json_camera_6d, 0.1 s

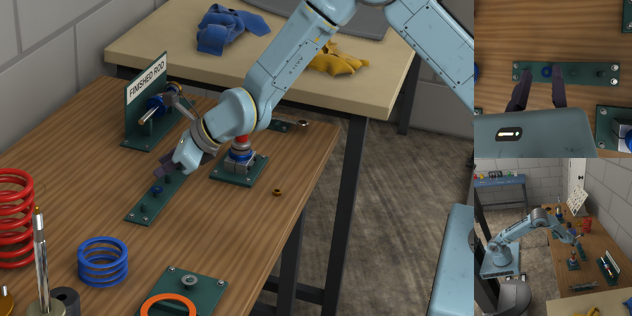R -136 6 1501, -78 47 42, 15 -51 85, 35. Camera 860, 6 -86 -51
{"arm": {"position": [-0.136, 0.006, 1.501], "rotation": [-0.613, -0.722, -0.321, 0.154, -0.507, 0.848], "gripper": 0.035}}

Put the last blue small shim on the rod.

{"arm": {"position": [-0.138, 0.010, 1.503], "rotation": [-0.614, -0.722, -0.320, 0.153, -0.506, 0.849], "gripper": 0.035}}
